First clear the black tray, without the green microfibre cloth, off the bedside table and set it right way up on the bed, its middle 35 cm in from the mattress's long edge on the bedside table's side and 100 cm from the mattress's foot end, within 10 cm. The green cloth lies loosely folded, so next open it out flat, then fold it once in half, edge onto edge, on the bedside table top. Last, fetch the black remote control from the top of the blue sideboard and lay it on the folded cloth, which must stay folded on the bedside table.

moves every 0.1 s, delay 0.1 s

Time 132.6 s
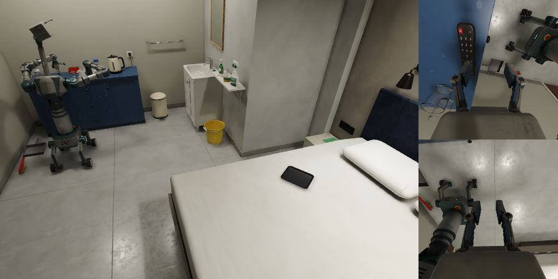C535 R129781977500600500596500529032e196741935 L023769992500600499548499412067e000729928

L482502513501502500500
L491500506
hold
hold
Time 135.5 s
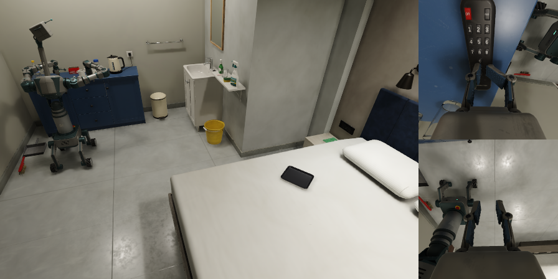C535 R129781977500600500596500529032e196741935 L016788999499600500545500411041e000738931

L503478507500499500530
L505483511500498500500
L505489511
L503494506501499500500
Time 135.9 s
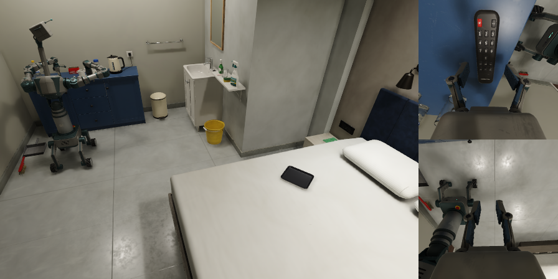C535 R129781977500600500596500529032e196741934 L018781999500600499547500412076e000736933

hold
hold
hold
L499499499
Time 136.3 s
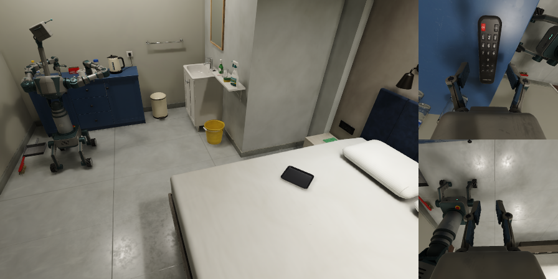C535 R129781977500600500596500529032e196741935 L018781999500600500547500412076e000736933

hold
L499502498500500500497
L499508498
L499513499500500500495
L499515499e502508503
L500515498e502507503
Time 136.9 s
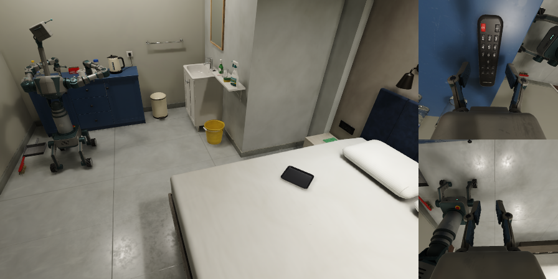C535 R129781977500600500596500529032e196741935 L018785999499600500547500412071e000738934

L500514498e502508503
L500510499
L499504499
hold
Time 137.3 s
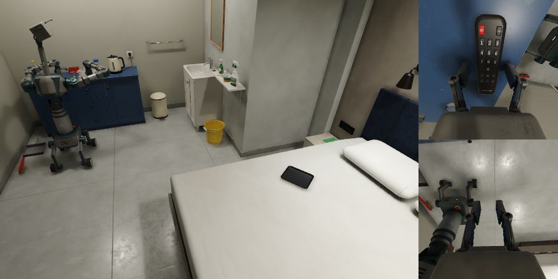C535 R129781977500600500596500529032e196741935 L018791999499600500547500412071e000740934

L499498498500500500480
hold
hold
hold
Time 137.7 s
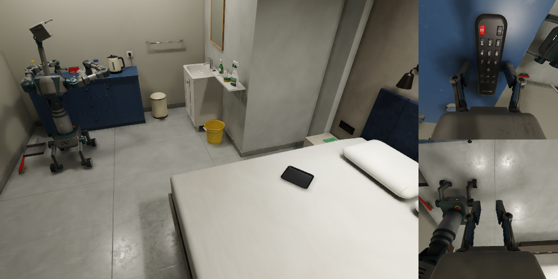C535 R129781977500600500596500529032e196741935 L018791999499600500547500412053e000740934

L500498498500500499481
hold
hold
hold
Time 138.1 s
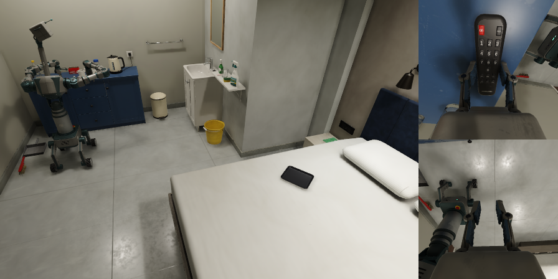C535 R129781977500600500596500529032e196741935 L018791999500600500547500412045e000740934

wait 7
L499499498
hold
hold
L499489498
L500479497
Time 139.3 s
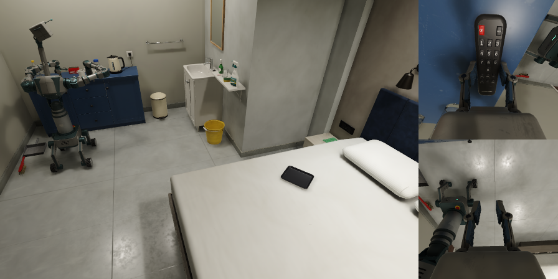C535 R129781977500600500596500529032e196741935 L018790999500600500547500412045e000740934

L505470493
L512469487500501500500
L523477477500503501500e502488497
L532488467500504500500e499489497
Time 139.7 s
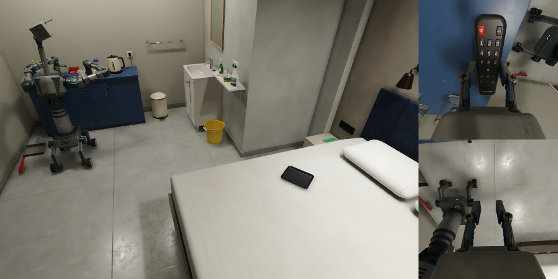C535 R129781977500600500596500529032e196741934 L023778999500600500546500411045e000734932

L536493463500504500500
L536496462499504499500
L537496462499505499500
L537496462499505500500
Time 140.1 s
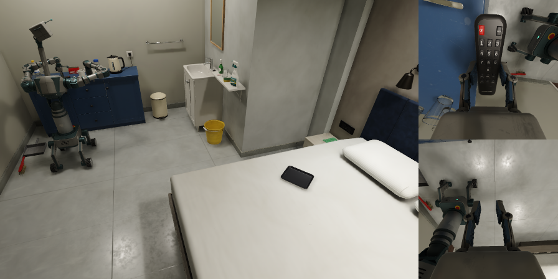C535 R129781977500600500596500529032e196741935 L039776984500600501540501408045e000731931

L536496463499504500500e511494503
L533496466499503499500e511495503
L526497473499503499500e511498504
L518497481e509498503
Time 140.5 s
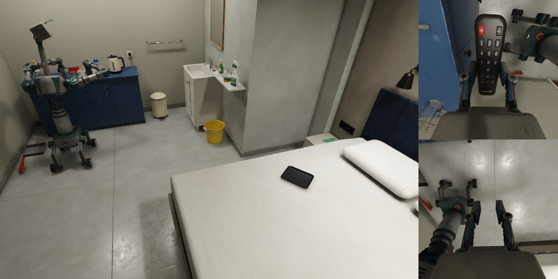C535 R129781977500600500596500529032e196741935 L053775970500600500535501406045e000728932

L509498489500501500500
hold
hold
hold
hold
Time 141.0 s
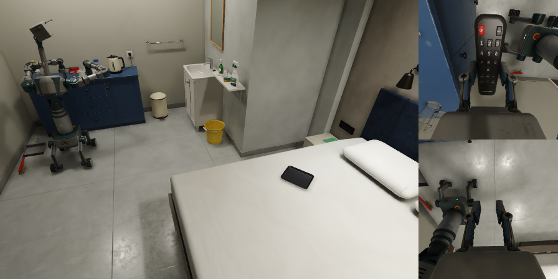C535 R129781977500600500596500529032e196741935 L055775967499600500534501406045e000727932

B498497499
B494492497
B489486495
B485481493
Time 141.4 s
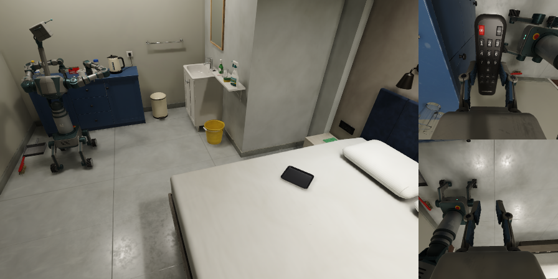C535 R133781975501600500596499528032e200741932 L059775966500600500533500406045e000727931

B481475491
B477470488
B473465486
L503498499 B469461485
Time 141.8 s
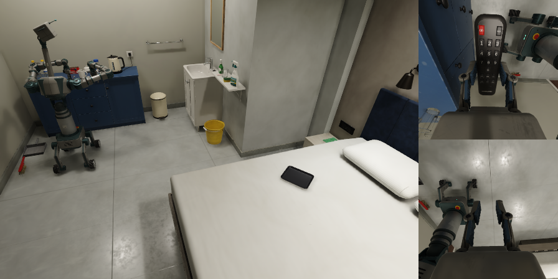C535 R152781967501600500597499525032e218741921 L078775960500600500530500404045e006727928

L502498499500500500500 B466458484
B463455482
B461451481
B459448480
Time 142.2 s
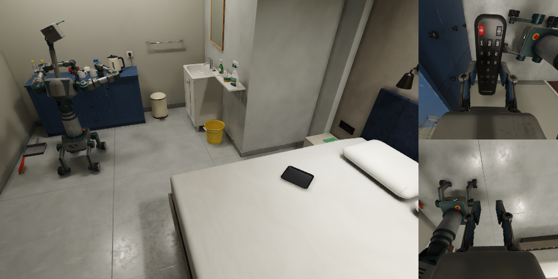C535 R182781952501600500598499520032e245741903 L108775950500600500524500403045e033727921

B457447479
B456446478
B456444478
B455444478
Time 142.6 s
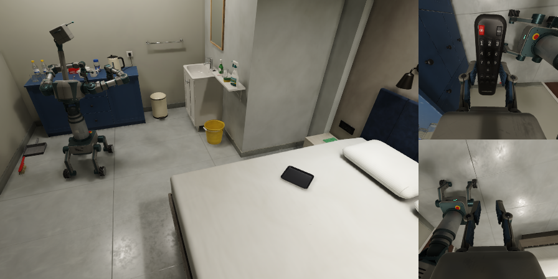C535 R217781932500600500599500513032e276741879 L143775935500600500518500402045e066727912

B455445479
B456446479
B458447479
B460449480
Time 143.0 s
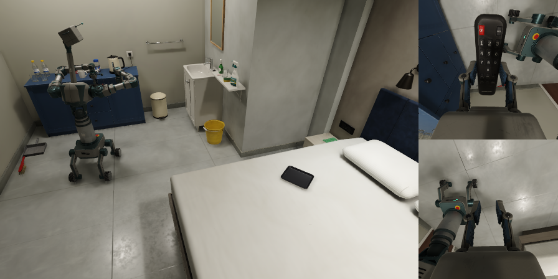C535 R250781910500600500600500507032e305741854 L176775918500600500512500401045e097727899

B461451481
B464455482
B467458483
B470462485
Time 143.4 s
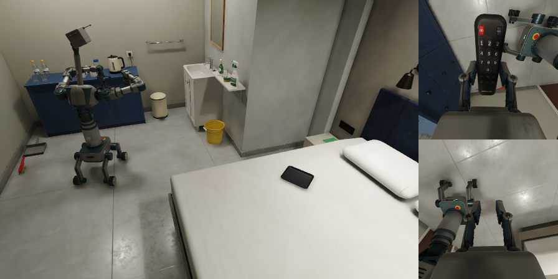C535 R277781890500600500600500501032e329741831 L204775902500600500506500400045e124727888

B473466487
B477472489
B481476491
B486482492
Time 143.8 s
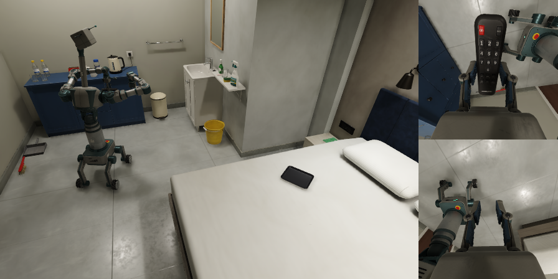C535 R293781876500600500600500497032e343741816 L221775890500600500502500400045e140727879

B490487494
B494493497
B499497499
B502497498
